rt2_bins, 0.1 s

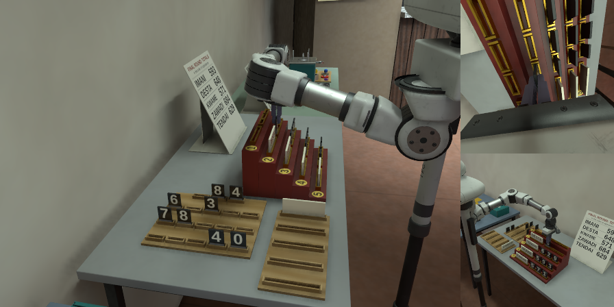R 499 -499 186, 0 0 -100, -97 23 0, 5. Base. Camera 627 780 664, 3 -90 -43, -100 -1 -4

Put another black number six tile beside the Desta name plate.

0 128 128 126 128 128 128 255 128 128 128
